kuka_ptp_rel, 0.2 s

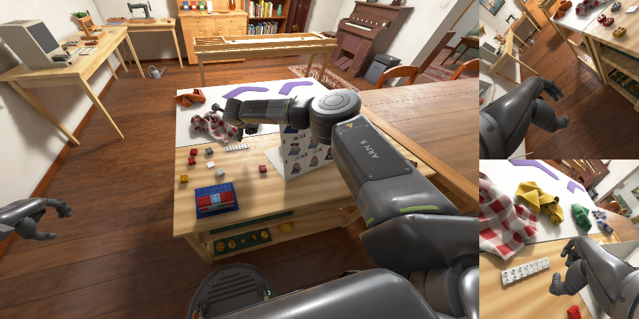R joints 95 16 -114 62 -116 75 -78, 650 -180 88, 0 0 -100, 68 -73 0, 23, tips 16 21 107, 16 74 108, 6 44 73, -10 40 65, -22 39 58. L joints 65 103 -77 124 71 -40 26, 361 431 131, 0 0 -100, -100 9 0, 42, tips 15 -18 124, 24 -75 125, 7 -75 126, -10 -41 66, -21 -39 60. Torso joints 279. Base. Head -13 46. Camera 95 -16 587, 64 -16 -75, -23 -97 1

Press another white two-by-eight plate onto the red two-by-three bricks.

R: PTP_REL {A1 -0.25, A2 1.15, A3 -0.46, A4 1.54, A5 -1.55, A6 -5.03, A7 -5.60}
R: GRIP(28.0)
R: SET_thumb({thumb_x -0.1, thumb_y -1.8, thumb_z -1.0})
R: SET_middle({middle_x 0.0, middle_y 0.0, middle_z 1.2})
R: SET_ring({ring_x 1.0, ring_y 0.0, ring_z 0.6})
